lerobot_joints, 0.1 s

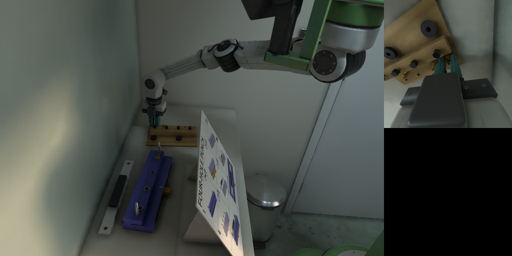R joints 21 77 -125 34 -67 60 84, 957 -16 29, 0 0 -100, 96 29 0, 15. Torso joints 506. Base. Camera 303 832 769, 39 -72 -57, -86 -51 5
{"j1.pos": 21.1, "j2.pos": 77.1, "j3.pos": -124.6, "j4.pos": 33.8, "j5.pos": -67.2, "j6.pos": 60.3, "j7.pos": 83.8, "grip.pos": 16, "t1.pos": 505.7, "forward.pos": 0.0, "left.pos": 0.0, "turn_left.pos": 0.0}

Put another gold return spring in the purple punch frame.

{"j1.pos": 21.2, "j2.pos": 77.1, "j3.pos": -124.6, "j4.pos": 33.8, "j5.pos": -67.3, "j6.pos": 60.3, "j7.pos": 83.8, "grip.pos": 0, "t1.pos": 505.7, "forward.pos": 0.0, "left.pos": 0.0, "turn_left.pos": 0.0}
